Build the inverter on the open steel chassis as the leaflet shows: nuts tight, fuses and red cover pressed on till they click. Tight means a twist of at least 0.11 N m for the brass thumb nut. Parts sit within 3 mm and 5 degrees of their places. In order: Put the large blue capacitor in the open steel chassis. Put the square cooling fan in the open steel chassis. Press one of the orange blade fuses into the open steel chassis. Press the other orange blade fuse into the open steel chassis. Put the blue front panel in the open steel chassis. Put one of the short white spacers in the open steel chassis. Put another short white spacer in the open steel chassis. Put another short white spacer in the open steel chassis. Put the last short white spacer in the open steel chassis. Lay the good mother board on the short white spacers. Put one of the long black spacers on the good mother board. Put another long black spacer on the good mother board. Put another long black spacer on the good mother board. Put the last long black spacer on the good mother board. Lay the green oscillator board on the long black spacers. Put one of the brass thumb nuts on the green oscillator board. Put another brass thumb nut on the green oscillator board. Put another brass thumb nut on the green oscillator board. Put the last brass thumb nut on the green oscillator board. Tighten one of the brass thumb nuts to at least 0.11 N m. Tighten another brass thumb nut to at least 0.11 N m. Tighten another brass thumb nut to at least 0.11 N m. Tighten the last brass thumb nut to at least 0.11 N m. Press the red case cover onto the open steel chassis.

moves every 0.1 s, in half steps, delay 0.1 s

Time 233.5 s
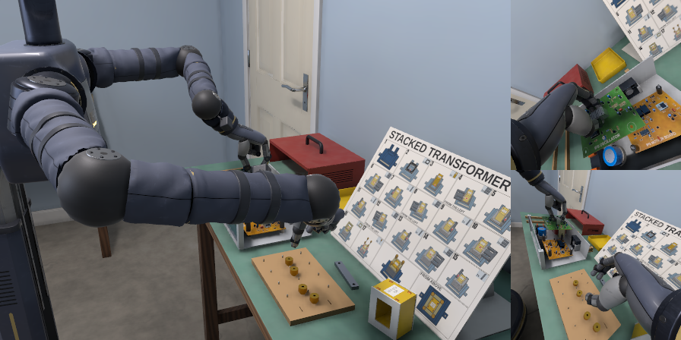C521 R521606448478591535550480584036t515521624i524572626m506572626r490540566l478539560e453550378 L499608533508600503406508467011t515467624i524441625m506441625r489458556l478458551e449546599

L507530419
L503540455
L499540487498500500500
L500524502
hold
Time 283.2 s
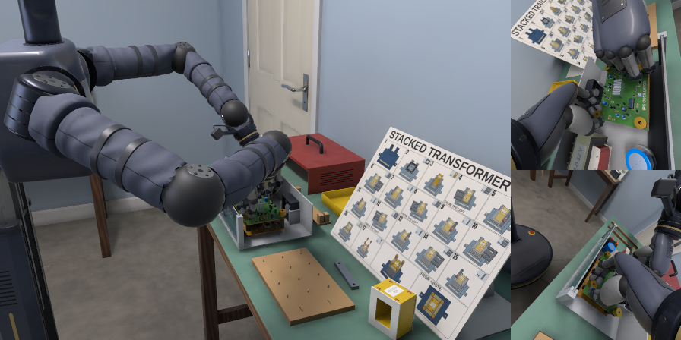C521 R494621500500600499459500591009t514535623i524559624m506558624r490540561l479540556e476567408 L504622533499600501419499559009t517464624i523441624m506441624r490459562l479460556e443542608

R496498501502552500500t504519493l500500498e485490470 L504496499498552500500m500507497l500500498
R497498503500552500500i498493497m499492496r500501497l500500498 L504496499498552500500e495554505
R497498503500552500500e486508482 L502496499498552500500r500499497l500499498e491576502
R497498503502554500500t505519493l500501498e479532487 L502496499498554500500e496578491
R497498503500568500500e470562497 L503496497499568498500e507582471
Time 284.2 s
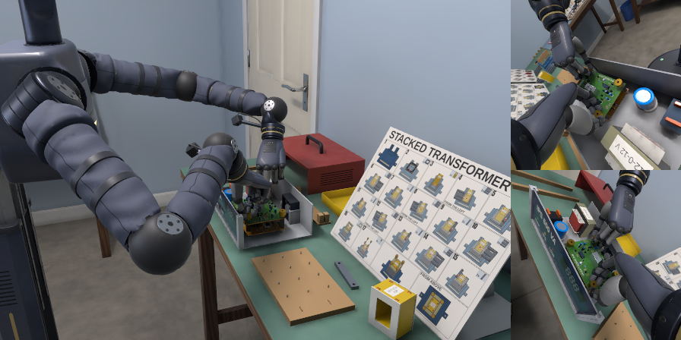C521 R494621500500600500562500579008t514535623i523559624m506558624r490542556l478541551e463584402 L504621534500600500514500599009t517464624i523441625m506441624r490458556l478459551e446563600

hold
R499498504500504500500t503511497i499496499m500496498r500499500 L501496496500504500500t499490497i499504499m500504499r500499500
R499498504500506500500t500501500i500499500m500499500 L501496496500506500500t500499500i500501500m500501500r500500499
R500496502t500499500i500501500m500501500 Lt500501500i500499500m500499500r500501500
R498494501500492500500t500498500i500503500m500503500 L501494496500492500500t500502500i500497500m500497500r500501500
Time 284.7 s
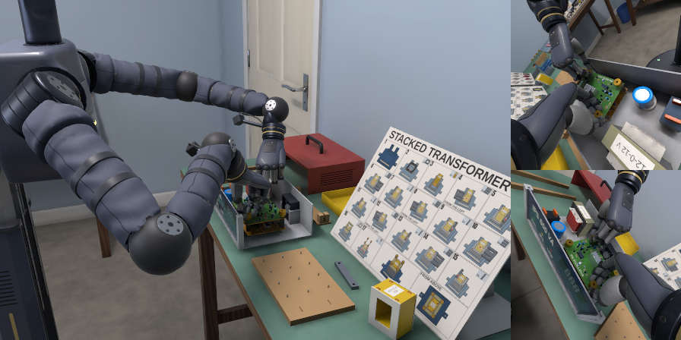C521 R494621500500600500564500577010t514533624i523559625m506558624r490542556l478542551e463585403 L504621533500600500517500599010t517466624i523441625m506440625r490458556l478458551e447563599

R498494501500458500500 L500494498500458500500
R500496500500424500500t501499500e518456486 L500494500500426500500m500499500e465480551
R500496500500416500500i500500499 L498496501500416500500t499499499
R502496500500424500500i500499500 L498496500498424500500
R502498500502432500500 L499500498498432500500
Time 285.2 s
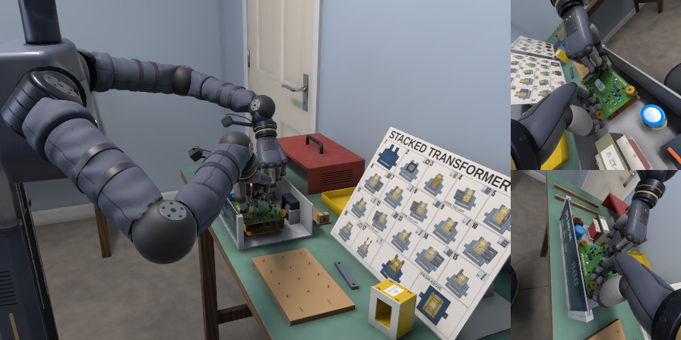C521 R493620500500600499524501597015t514531624i523562624m506561624r490542556l478542551e466578401 L505620533500600501472499596015t517468624i523438625m506438625r490459556l478458551e442559607

R502498500502434500500 L498500500500432500500
R500500500500430500500 L498500500500430500500t501499500e486522509
R500500500500426500500t500499500i500501500m500502500r500499502l500499501 L500500500500426500500e482568498
R500500500500422500500i500502500r500499504 L501502502500422500500t500501500m500499500r500501502l500501501e484590482
R500504500498410500500r500499504l500499501 L502504500500410500500e497586462
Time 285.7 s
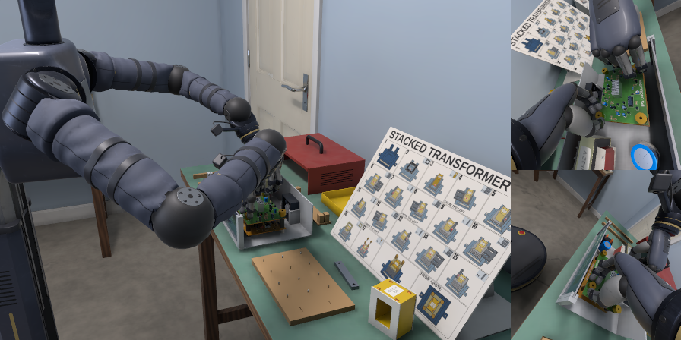C521 R493620500500600500458500591015t515531624i523561625m506561624r490542556l478542551e473576409 L504620533500600500419500558015t517468624i523438625m506438625r490459556l478458551e437563611

R500508500498400500500r500500502l500500501 L502508500500398500500r500500502l500500501
R500506500500428500500r500500502l501500501 L502506500500426498500t499501500i500499500l500500502
Rr500500501l501500502 L500502500502470500500r500500502l500500503
Ll500500502
R499500498498500500500 L498500500502498500500r500500502
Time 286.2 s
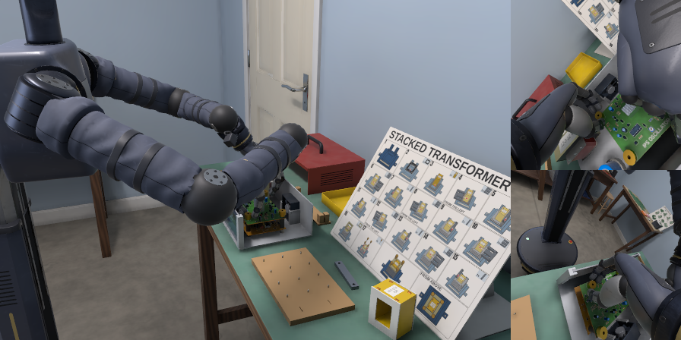C521 R494621501500600501412500547018t515530624i523562625m506563624r490541561l478541553e480575424 L505621533500600499400500496018t516470624i523437625m506437625r491459559l478459554e438577602

Ri501502501l500499501 Ll501501501
hold
Rt500502500i501501501m500499501r500499505l501498505 Lt499499501i500501501m500501501r500501505l501501505
R498502500500496500500t500504500i501496500m500497501 L498498500500498500500t499497501i500504501m500504501
R498502500500494500500 L500498500500494500500t499496500i500505500
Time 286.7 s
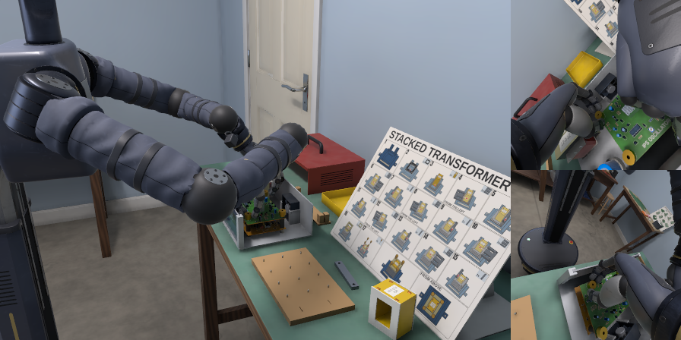C521 R494621500500600500411500546017t515530624i523562625m506563625r490540562l478539556e480575424 L504621533500600500400500495018t516470624i523437625m506437625r491460562l479460556e438577602

Rt501501500i500500499m501500500 L500500500t500497499i500503499m500501499
R498500500500504498500t501507498i499499499m500499499r500500499l500501499 L500500500500504500500t501492497i500504498m500503498r499499499l500500499
R498500500500540498500t502515495i499496498m500495497r500500497l500500498 L500500500500540500500t502486495i499506497m500505497r500500497l500500497
R498500500500584500500t502520493i499493498m499492496l501500497 L500500500500584500500t502479493i499508497m500508496r500500497
R498500500500596500500r500500497l501500497 L500498500500596500500r500500497l501500497e487446546
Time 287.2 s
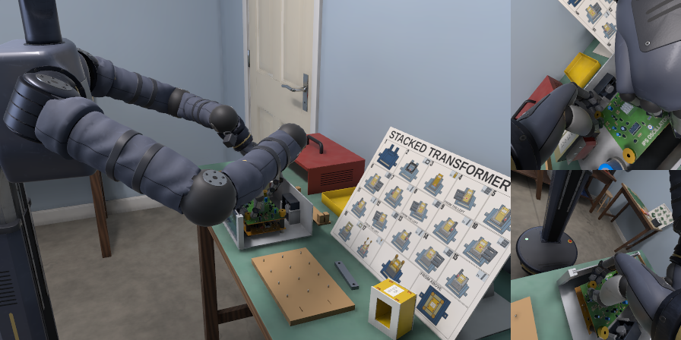C521 R494621500500600500416500555011t514533624i523559624m506559624r490540565l479539558e479576422 L504621533500600500400500506010t515467624i523443624m506441624r490460564l479460558e437576604

R498498501500588500500t504519494i498492498r500500497 L500498500500588500500r500500497
R498498501502582500500m500494498r500500497l500500498 L502498500498580500500i498507498m499508497r500500497l501499498
R498498501502580499500i498492497r500500497l500500498e471494448 L502498500498578500500r500500497l500500498
R497498503502578499500i499491497l500500498e471506460 L502498500498578500500l500500498
R497500503502578500500t505518493r500501497l500501498e462540479 L502498500498580500500t500482493i499509497r500499498l500500498
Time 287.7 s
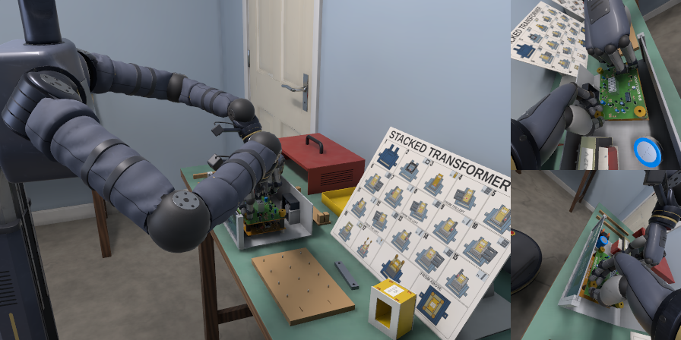C521 R494621500500600499483501599008t513535624i523558625m506558624r490540560l479539554e470576405 L504621533499600501436499577008t516465624i523442625m505442624r490460560l479460554e437566610

R497500503502584500500e451574500 L502498499498586500500
R497500503500592500500e447590522 L502498499498592500500
R500498502500584500500t506518494r499501499l500501499 L500498498498582500500t499483494i498508497m501506497r499499499l500499499
R500498502502548499500 L500498498498546501500
Lt499485494i498507497m500505497l500499499
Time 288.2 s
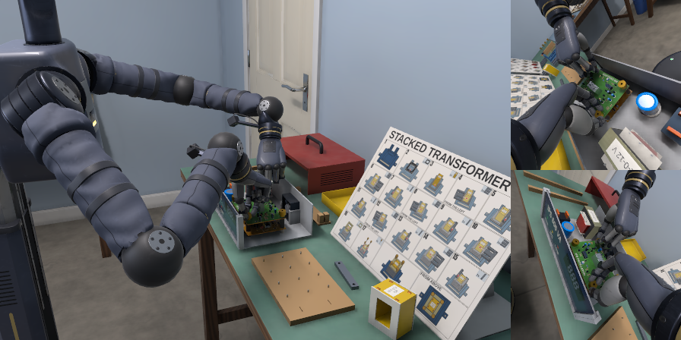C521 R493621500499600499557501582008t513535623i524557625m506558624r490541557l479540552e459592405 L504621533501600500509499600008t516465624i524442625m506442624r490459557l479460552e445567600

Rt505517494i498492497r500502499l500501499 L499498498500502500500t499485495m500505498r500499499l500499499
Rt505516495m500495498 Lt500486495
Ri498493497 Lt500483494m500506497r500499499
R500498502500502500500t503510497i499496498m500497498 L500498498500502500500t500490497i499504499m500504499
R500498502500506500500t501502500i500499500m500499500r500499500 L500498498500506500500t500498500i500501500m500501500
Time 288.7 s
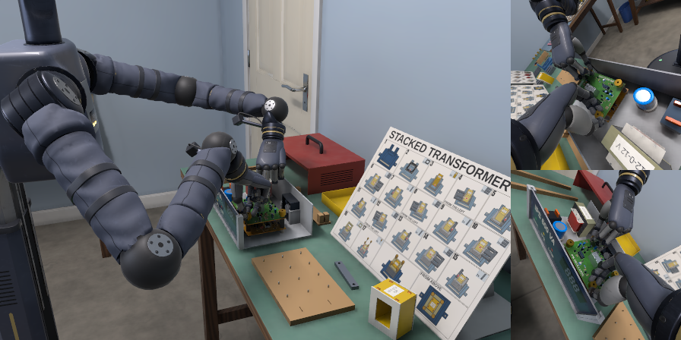C521 R494621500500600500562500578008t514534624i524557625m506558624r490543556l478542551e458593406 L504621533500600500515500599009t515466624i524443625m506442624r490458556l478458551e446567598

R500498502500506500500t500499500i500501500m500501500 L500498498500506500500t500501500i500499500m500499500r500501501
Rt500498500i500502500m500502500 L500496498500502500500t500502500i500498500m500497500
R498496501500482500500t500497500i500503500m500503500 L500496500500482500500t500502500i500497500m500496500
R498494500500444500500t501498499 L500496500500444500500
R500494500500416500500m500502500e530444476 L500496502500416500500m500499500
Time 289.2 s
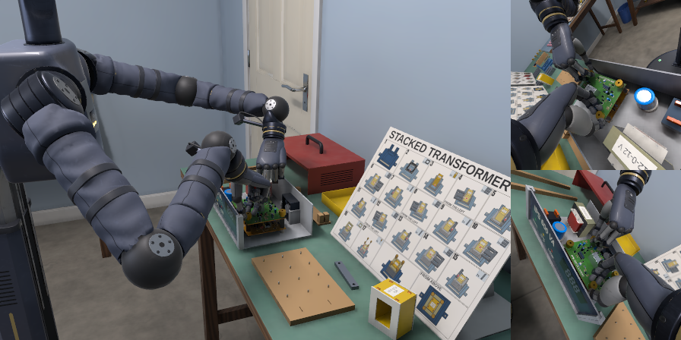C521 R493621500500600500560500580014t513531624i524560625m506561624r490542556l478542551e459593406 L505621533500600500512500599015t515469624i524440625m506439625r490459557l478458551e445567599

R500496500502412500500e545426484 L498496501500412500500
R502498500502418500500i500502500r500499502l500499502e546430497 L498498500500418500500i500499500r500500501l500501501
R502500499502422500500t501500500m500501500r500499504l500499503 L499500498500422500500t500501500i500498500m500499500r500500503l501502503e474512523
R502500499500420500500t500500501 L499502498500420500500i500498500r500501503l501502506e472556504
R500500498500416502500t501500501m500501501r500500504l500500503 L500502500500414500500m500498501r500501507l500500504e471588483
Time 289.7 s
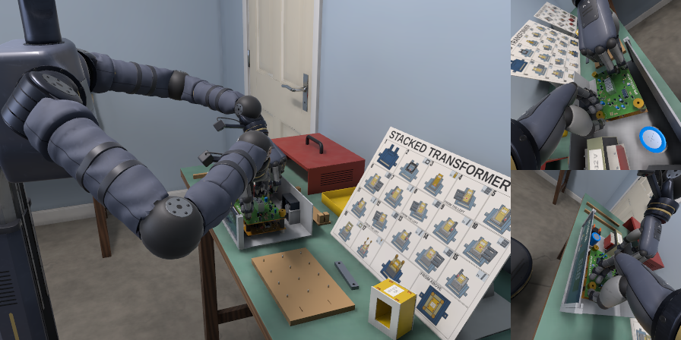C521 R493620500501600500487500599018t514530623i524563625m506563624r490541558l478541553e469578404 L504620533500600501440499580017t515469624i524438625m506438625r490459558l478459552e437566610

R500500500500410502500i500501501r500500504l500500503 L501500502500408498500i500499501l500500502e477602458
R500504500500398500500t501500500l501499504 L501506502500396500500i500499500l500500502e494588439
R500506500500402500500i500501500m500501500r500500502l501498503 L500508502500400500500r500500502
R502504500500442500500r500500502l501499503 L500504500502440499500l500500502
Rl500500501
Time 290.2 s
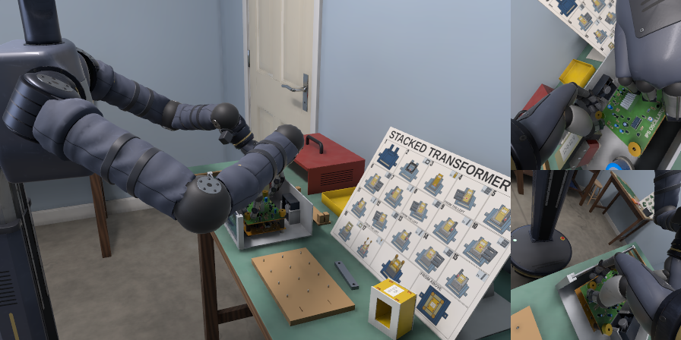C521 R493621500500600501415500553019t515530624i524563625m506564625r490541563l478540558e478577422 L504621533500600499400500504019t515470624i524436625m506436626r490460565l478460558e433587599

hold
Rr500499501 Ll501501501
hold
Rt500501500i501501501m500499500l501500501 Lt500498500m500502500
R497500497498498500500t500504500i500497500m500495500 L498500500500498502500t500495500i500504501m500505500
R497500497498494500500i500496500 L498500500500494502500t500495500m500505500
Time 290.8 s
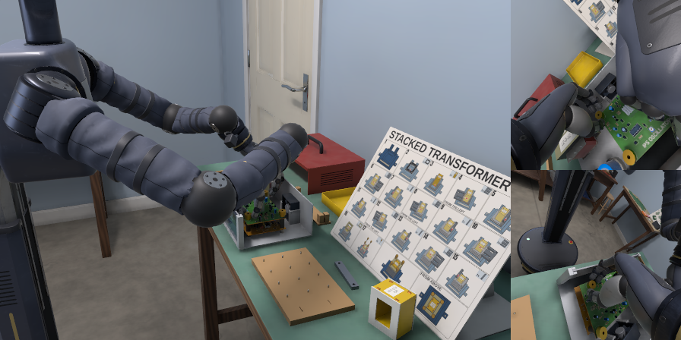C521 R494621501500600500411500546019t515530624i523563625m506564625r490540566l479539559e479577425 L505621533500600500400500496019t515470624i524436625m506436626r490460566l479461559e434588597

Rt500499500m500495500 Lt500499500i500505500
R500502500500502498500t501504499i500500499m500500499 L500500500500502500500t500496499i499501499m500501499
R500502500500538498500t501511497i500497499m500498498r500501498l500500498 L500500500500538500500t501491497i499502498m500503498r500500497l500500498
R500502500500584500500t502519494i499494498m500495497r500500497 L500500500500584500500t501492498i499501499
R498500500500602500500t502520493i499492497m500494497r500500497l500500497e462506417 L500498500500602500500t501490497i499503499r500500497l501500497e489452555
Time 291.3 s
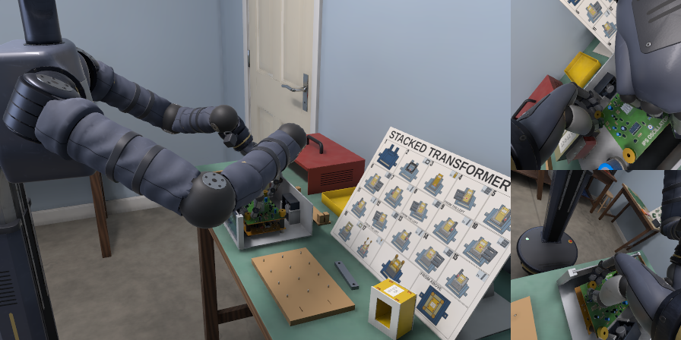C521 R494621500500600500416500554012t515532624i523559624m506559624r490540565l479539559e478577422 L504621533499600500400499505012t515467624i523440625m506441625r490460565l479461559e433588599

R498500500502598500500t504519493i498491497m500494497r500500497 L500498500498598500500t500487496i499505499m500505498r500500497
R498500501502592500500r500500497l501500498 L500498500496592499500t500484494i499507498m500506497r500500497l501499497
R498498501500590500500m500493498r500500497l501501498 L502498499496590499500t500482493i499508497m500507496r500500497
R497498503500590498500r500500497l501501498e458532467 L502498499498590500500t500482493m500508496r500500497l500500498
R495500503502592499500t505518494l500500498e444576495 L500498498498592500500r500499497l500500498
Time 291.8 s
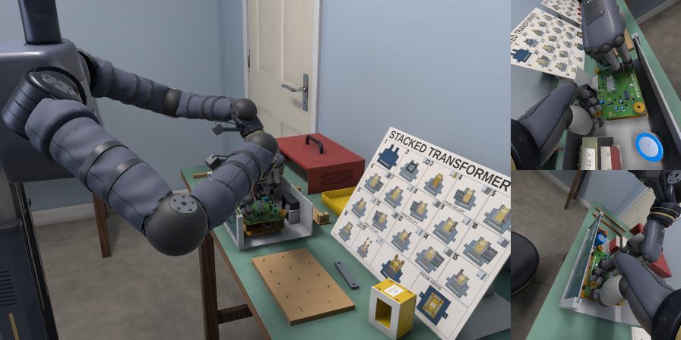C521 R494621500500600499491501600009t513534623i523558625m506558624r490540561l479540555e469578404 L504622533499600501442499582009t516465624i523441625m506442624r490460560l479460555e434578607

R498500501502598500500r500501497l500500498e440596520 L500496498498598500500l500500498
R498498501502590500500 L499496498498588500500
R498498501500552498500m499494497l500501498 L499496498498550500500
R498498501500518498500 L499496498500518500500r499499499l500499499
Rt505518494r499501499
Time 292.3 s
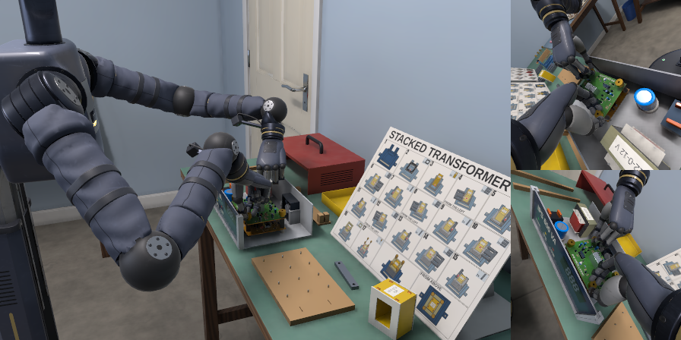C521 R494621500500600500561500579008t514534624i523558625m506558624r491541557l479541552e457595406 L505622533500600500513500599009t516465624i523441624m507442624r491459557l479460552e444574597

R500498502500500500500
Rt504512496i499494498m500496498r500501500 Lt499488496i499505498m499505498
R500500502500504500500t501503499i500499499m500499499r501500500 L499496498500504500500t500497499i500501499m500501499
R500498502500506500500t500499500i500501500m500501500 L499496498500506500500t500501500i500499500m500499500
Rt500498500i500503500m500503500r500499500 L499496498500502500500t500502500i500498500m501497500
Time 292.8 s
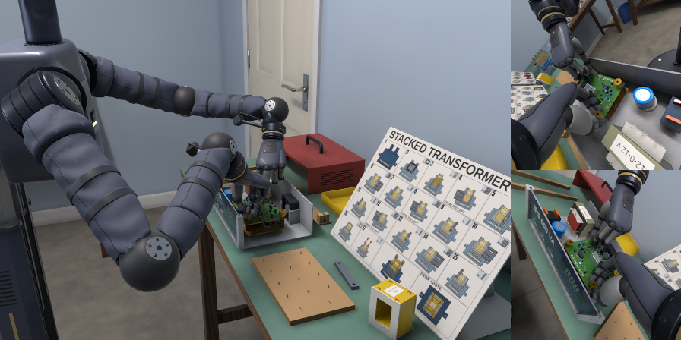C521 R494621500500600500564500577009t514534624i523558625m505557624r490542556l479541551e457595407 L504621533500600500517500599010t516466624i523441624m506442624r490459557l478459552e444574596

R498496501500486500500t500498500i500503500m500503500 L499494498500484500500t500502499i500497500m500497500
R498494501500446500500 L500494500502446500500i500498500
R500496500498414500500m500501500 L500496502502414500500m500499500
R500496500500404500500e537450492 L500498502500404500500t500499500i500501500
R500498500502404500500e547442503 L498500500498406500500m500499500r500500501l500501501e456530530
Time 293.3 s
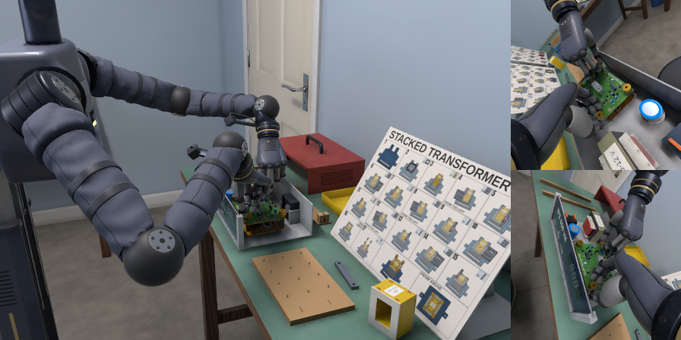C521 R493620500500600499533501594016t513531624i523562625m505561624r491541557l479541551e460590405 L505620533500600501481499598016t516469623i523438624m507438624r490459557l478459552e439575602

R502498499502404500500 L499502498498404500500t499501501i500499501m500498501r501502503e456572496
R504498499500400500500 L500502500500398500500i500498501r500501506l500501505e459594464
R500500500500394502500t501500500i500501501m500501501r500500503l500499502 L501502502502392500500e475580449
R500504500500388502500m500502501r500499504l501498503 L501504502502386500500i500499500l501501503
R500506500500398502500t501499500i500501500l501498503 L500506500500398498500t500501500i500499500r500500502l501501502
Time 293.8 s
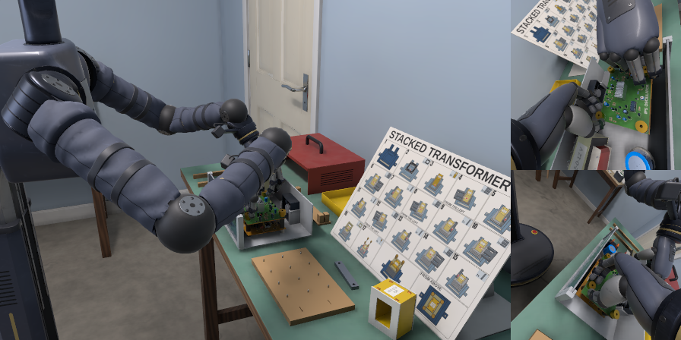C521 R493620500501600500443501582016t514530624i524562625m505561624r491541557l479541552e473581414 L504620533499600500409499542018t516470624i524437625m507436625r490460562l478461556e429592600

R500504500500442502500 L500504500502442499500r500500502l500500502
R500502500500482500500r500500502l500500501 L498502500502482500500m500499500r500500502l500500502
Rl500500501 Lr500500502
Ri501502501 Ll501500501
Rl500500501
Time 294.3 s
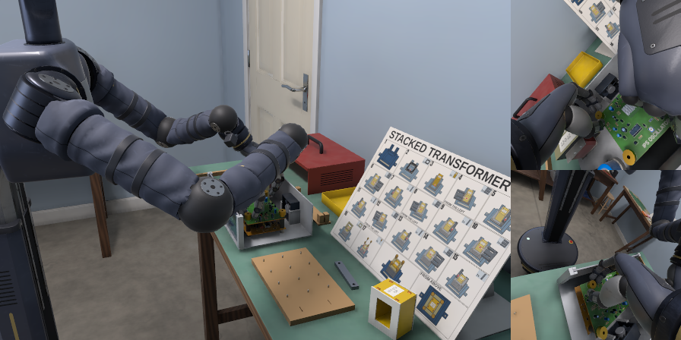C521 R494621500500600501411500546018t514530624i523562625m505563625r491540562l479539555e478580425 L504621533500600499400500496020t515471624i524436625m507436625r490460565l478461559e430597591

Rt501501501m501499501r499500504l500500504 Lt500499500i500501500m500502500
R496500499498498500500t501504500i500496500m501496500 L500500500502496500500t500496500i500505500m500505500
R496500499498494500500t500505500m501495500 L498500500502494500500m500505500
Rt500502500i500500499m500499500 L499500498500496500500t500496500i500504500m500504500
R500500500500502500500t501508498i500499499m500499499r500501499l500500499 L500500500500502500500t500497499i500500499m499501499
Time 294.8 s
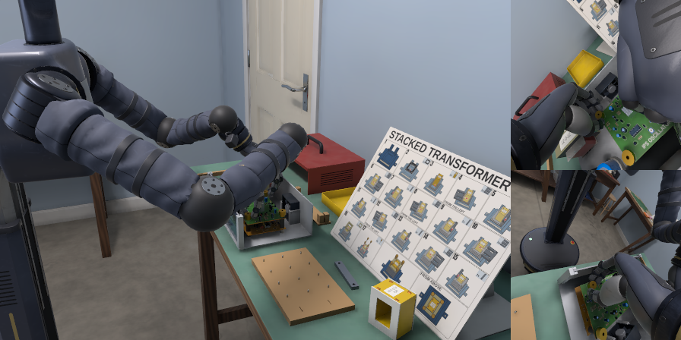C521 R493621500500600500410500544013t515531625i523559625m506559625r490540566l479539559e478579426 L504621533500600500400500493014t515469624i524440625m507440625r490460566l479461559e430597591

R500500500500538500500t502515495i499496498m499495497r500500497l501500497 L500500500500538500500t501489496i499504498m499504497r500500498l500499498
R498502500500584500500t502521492i499492498m499492496 L500500500500584502500t502482493i499507497m499507496r500500497l500500497
R496500499500604498500i499492497r500500497l501501497 L500500500500606500500t502481493i499508497m500507497r500500497
R498498501502606499500t504519493i499491497r500500497e458504418 L500498500498606500500r500500497l501500498
R498500501502604500500i498492497m500493497l500500498 L500498500496602499500m500507497r500500497l501499498
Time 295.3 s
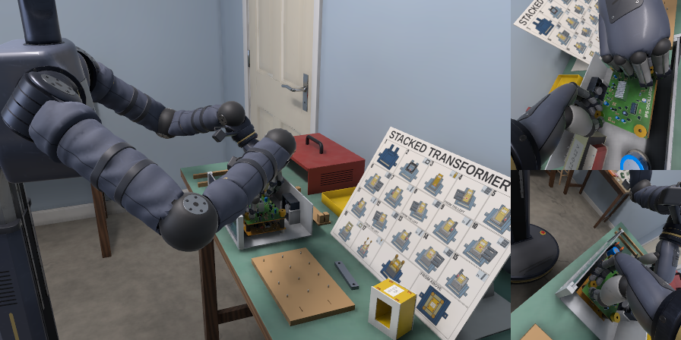C521 R494621500501600499452501588008t513535623i524558624m505557624r490540562l479540556e472582415 L504622533499600502415499552009t516466623i524442624m506442624r490460563l479461556e429592599

R498500501502600500500r500500497l500500498e451528455 L500498500496600499500l501499498e529456509
R495498503502598500500l500500498e437572487 L500498500498600500500r500500497l500500498
R497498503502604499500e428598518 L500498500500604500500t500483494l500500498
R498498501500606498500m500494497r500501498l500501498e440584535 L500498498498604500500
R498498501500572500500 L500496498498568500500r500499498l500499498
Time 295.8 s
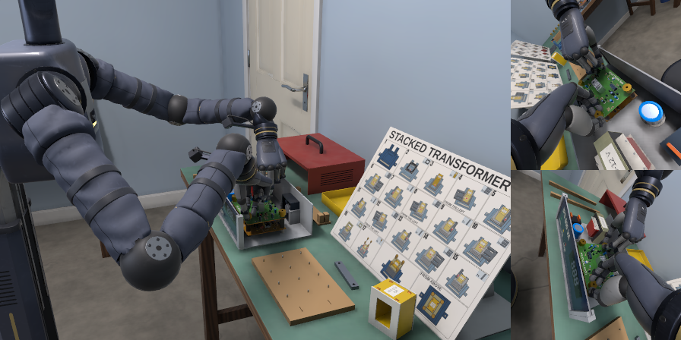C521 R494621500500600500544500590008t513535623i523558624m505557624r490540559l479540553e458594407 L504622533500600501494499600008t516465623i524442624m506442624r490460559l479460553e438582599

R500498502502528500500 L499496498498526500500
Rt505518494m500493497r500501499l500501499
Lr500499499l500499499
Rt504515495i499493498m500495498 Lt500486495i498506498m500505498
R499498504500504498500t502506498i500497499m500498499 L499498498502502500500t500495498i499502499m500502499
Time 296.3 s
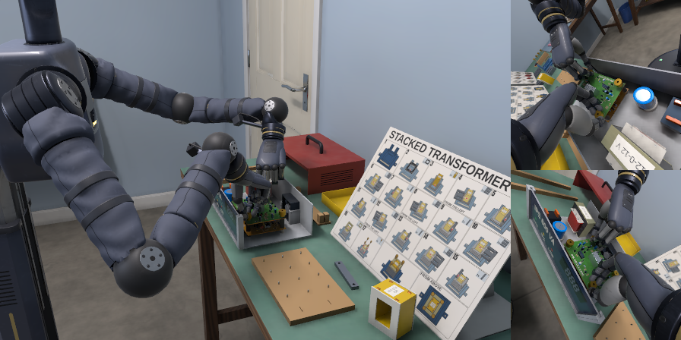C521 R494621500499600500563500578008t513534624i523558624m505557624r490541557l478541551e453600410 L504622533500600499515500599008t516466623i524442624m506442624r490459557l478459551e443579594

R498498501500506498500t500499500i500501500m500501500r500499501l500499501 L499498498502506500500t500501500i500499500m500499500r500501501l500501501
R498498501t500499500i500502500m500502500 L500496498t500502500i501498500m500498500
R500496502500494500500t500498500i500503500m500503500 L500494500500494500500t500501500i501498500m500497500
R500494502498456500500 L500496502500454500500
R500496500498414501500i500501500 L500498502502412500500
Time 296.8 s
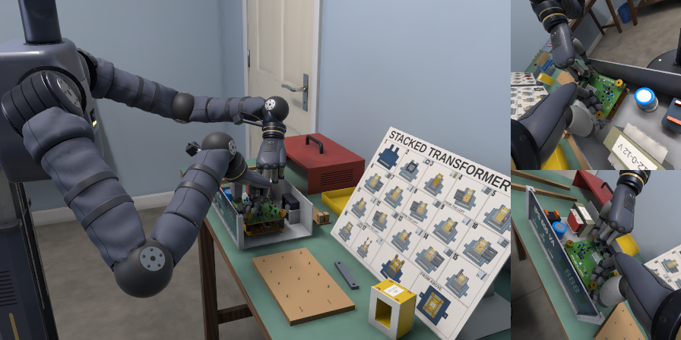C521 R493621500500600500559500581014t513531624i524561624m505560624r490540558l478540552e453600410 L505621533500600500511500599014t516469624i524440624m506440624r490459558l478460552e443579593

R500496500500396502500e538460495 L498498501500396500500e441542541
R502496500502396500500 L498498500498396500500e442564511
R500498500502396500500 L500500500500396500500t499501500i500499500m500498500r500500502l501500502e454560493
R500498500502396500500 L502500500502394500500i499498501m500497501r500500504l501502503
R502500500501392502500 L500502500500392498500t499502501i499497501l501501505
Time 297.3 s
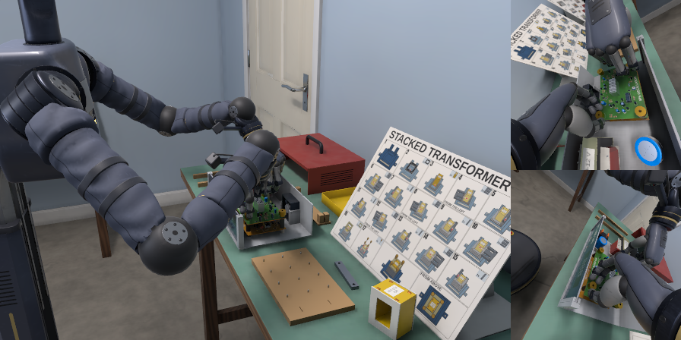C521 R493620500501600499468501595015t513531624i523561624m505561624r490540558l478540552e464591412 L504620533499600500425499566015t516469624i524439624m506438624r491460559l479460553e430591600

R502504500500388502500 L500506500500388498500r499499504
R500506502500402500500 L500506500502402499500r499499504l500500502
R500504500500446500500 L500502500502446499500r500500502l500500502
L498502500502484500500i500499500r500500502l500500502
L498500500
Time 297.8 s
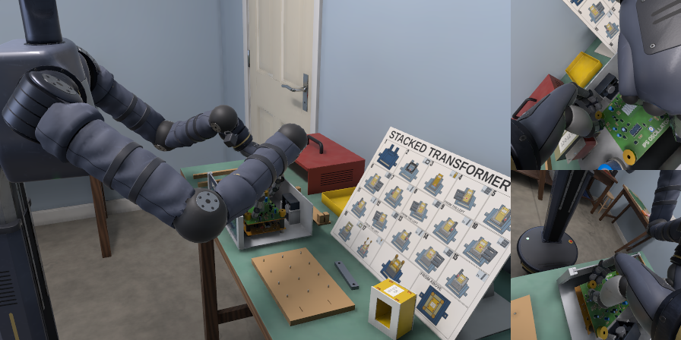C521 R494621500500600500412500547015t513531624i523561624m505561624r490540558l478540552e475586428 L505621533500600499400500496019t515471625i523436625m506436625r490459564l479461558e429600590

Lr500501501l500500501
R498500500500498500500t502504500i501499501m501498501r500500508l501499508 L500500500t500494500i500504500m500504500r500501501
R498500500500494500500 L500500500500496500500
R498500500500494500500t502500501i500500501m501500501e506490499 L500500500500494500500i500504500m500504500
Rt502506498i499500499m500499499l500500501e508486494 Lt500497499i500499500m501500500
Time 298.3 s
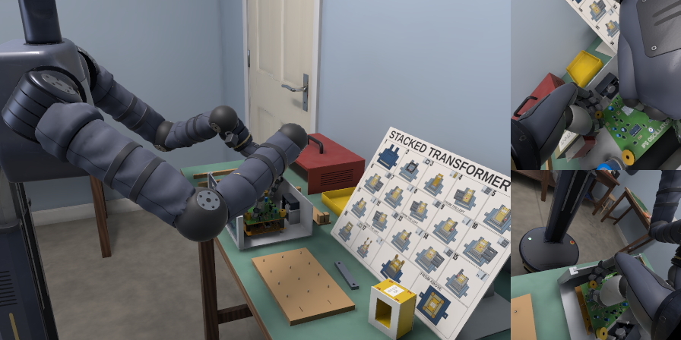C521 R494621500500600500410500544013t514531624i524559625m506559625r490540565l479539559e475586429 L504621533500600500400500494014t515468625i523439625m506440625r490460566l478461559e429600589

R498500500500520500500t503515495i499496498m500496497r500500497l500500497 L500500500500520500500t501491497i500502499m500502499r500500499l501500499
R498500500500566500500t503521492i499493497m499493496l501500497 L500500500500566500500t501484494i499505498m500505497r500500497l501500497
R498500501500602500500 L500500500500602500500t502479492i499508497m499508496
R498498501500610500500i499493498m500494498r500500497l501501498 L500498500500610500500r500500497l501500497
R498498501500608500500l500500498 L502498500498608500500t501480493i499507498m500507497r500500497l501500498
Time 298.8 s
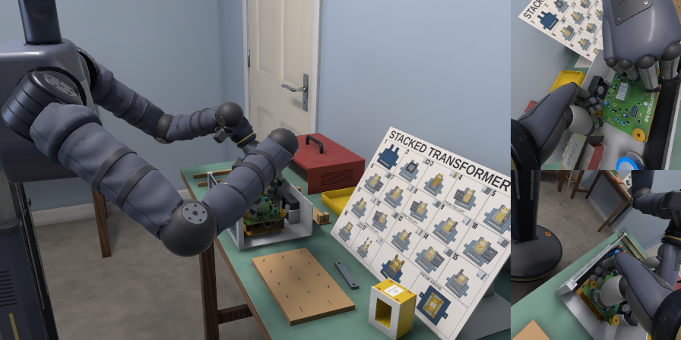C521 R494621500500600499445501584009t513534623i523558624m506557623r490540562l479539557e471587419 L504622533499600501411498546009t516465624i523441624m506442624r490460563l479461557e428596596

R498498501502606500500t505518494m500494498r500500497l500500498e450522445 L502498500496606499500t500481493l500500498
R496498501502604499500r500500497l500500498e438550475 L502496499496604499500r500500497l500500498
R496500501502606499500e438564500 L500498498498606500500i498508497l500500498
R498500501502608500500i498493497r500501498l500501498 L500498498498608500500r500499497l500499498
R498498501502578500500 L501496496496578499500
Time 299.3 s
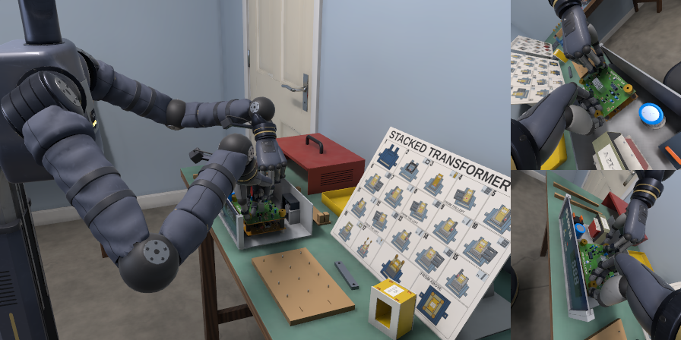C521 R494621500500600500541500591008t513535623i524558624m506558624r491540558l479540553e457596408 L504622534500600501490499599008t517464624i523441624m506441624r490460559l479461553e437585598

R499498504500536498500 L501496496498534500500
Rt505518494r499501499l500501498 Lt499481493r500499499l500499499
hold
Rt505517495i499493498 Lt499483494i499507498
R500498502502502500500t502508498i499497499m500497499l500500501 L499496498498504500500t499492498i500503499m500503499
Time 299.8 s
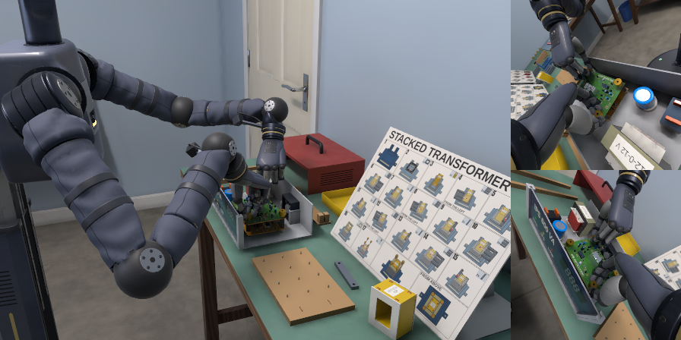C521 R494621500500600500563500578009t513534624i523558624m506558624r490542557l478542551e453601410 L504622534500600501515499599008t516465624i523441624m506441624r490459557l478459552e443582592

R500498502502506500500t500499500i500501500m500501500r501499501 L499496498498508500500t500501500i500499500m500499500r500501500l500501501
R498498501t500498500i500502500m500502500 Lt500501500i500498500m500498500
R498496501500498500500t501498500i500503500m500503500 L499496498500498500500t500502500i500497500m500497500
R500494502498464500500 L500494498500464500500
R500494500498420500500i500501500 L500496500502420500500t500500499i500499500
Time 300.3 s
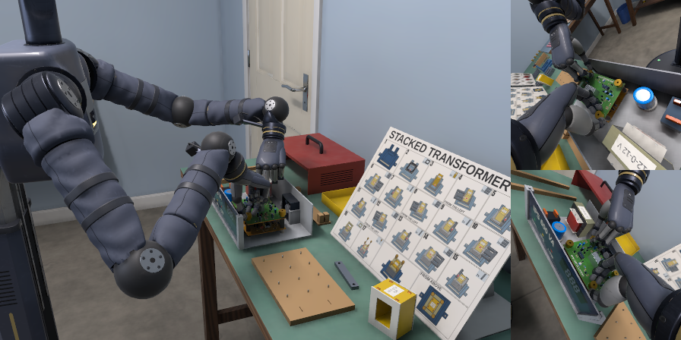C521 R493621500500600500561500579014t513531624i523561624m506561624r491541558l478541552e453601411 L505621533500600500513500599015t516469625i524439625m506439625r490460557l478460552e443581592

R500496498500398500500i500499500e535460490 L498498501500396500500i500501500e439544539
R500496498502394500500 L498498500498392500500e438564512
R502498500501392502500 L500500500500394500500e450558494
R502500500501392502500 L502500500500394500500t500501500r500500501
R502500500502392500500t500499500i500501500m500501500r500500501l500499501 L502502500500392498500
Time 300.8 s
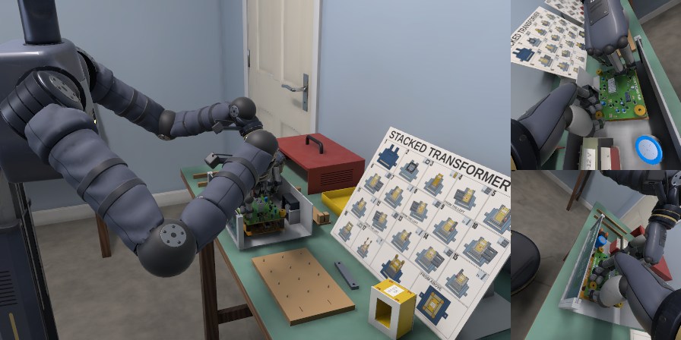C521 R493620500500600499470501595015t513531624i523560624m506561624r491541558l478541552e464592412 L504620533499600500426499568015t516468624i524439625m506438625r490460557l478460552e429593598

R500504500500388500500 L500506500502388500500
R500506500500400502500 L498506500502398500500
R500502500500442502500l501500501 L500504500502440499500i500499500m500499500r500500502l501500502
L500502500t499501500i500498500r500500503l501501504
L498502500502498500500m500499500r500500503
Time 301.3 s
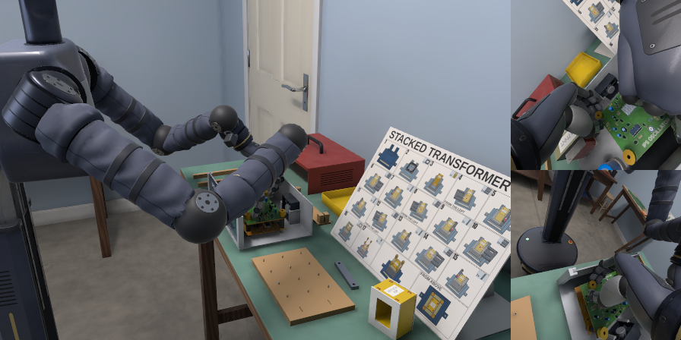C521 R494621500500600500411500546016t513530624i523561624m506562624r491541559l478541553e475586428 L505621533500600499400500496017t516470624i524439625m506437625r491460559l479460554e427602587

L498500500
Rt502505500i501499501m500497501r499499507l500498506 Lt499496501i500502501m500504501r500500505l500500504
R498500500500496500500 L500500500500496500500
R498500500500494500500t501500500i501498501m500497501e506492499 L498500500500494500500t500496500i500504500m500504500
Rt501506498i500500499m500500499e507486496 Li500501500m500501499
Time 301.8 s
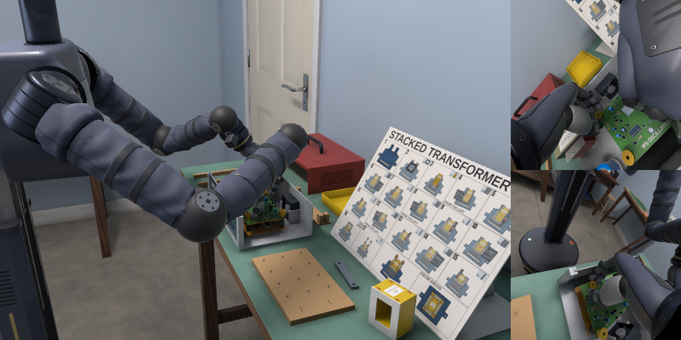C521 R493621500500600500410500545013t514531625i524559625m506559625r490540565l479539559e475586429 L504621533500600500400500494014t515468625i524439626m506440626r491460566l479461560e428602586

R500502500500516500500t502514495i499497498m500497497r500501498l501501498 L500500500500516500500t501491497i499503499m500503498r499500498l500500498
R500502500500562498500t503522493i498494497m500493496r500500497 L500500500502562500500t501486495i499505498m500505497r500500497l501500497
R498500500499598498500r500500497l501500497 L500500500502598500500t502484494i499506497m500506497r500500497
R496498501500610500500i499492498r500500497l500500497 L500498500498610500500t501482493i499507497m499507497r500500497l501499497
R498500501502610500500r500500497 L502498500496610499500t501482493r500500497
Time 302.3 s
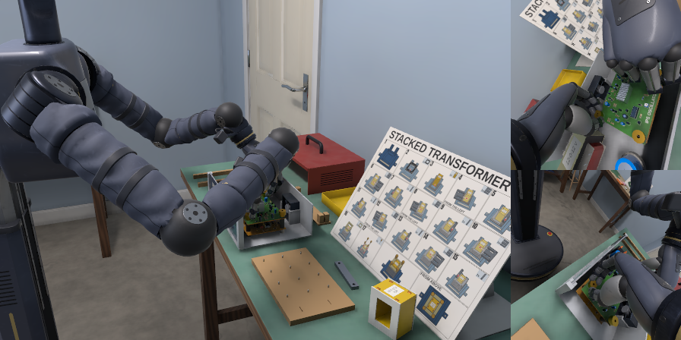C521 R494621500501600499444501583009t513534623i523559624m506558623r490540562l479539557e471587419 L504622533499600502410499543009t516465624i523441624m506442624r490460563l479461557e427599593

R498500501502608500500r500500497l500500498e448522442 L502498500498608500500i499508498m500508497r500500497l500500498e530462513
R498500501502606500500r500501497l501501498e447534465 L502496499498606500500m500507497r500500497l500500498
R498500501502608500500 L500496498498608501500t500483494l500500498
R498500501500610498500t506518493r500501498l500501498e459546509 L500498498498610500500i498508497r500499497l500499498
R498498501500580498500 L500496498496578499500
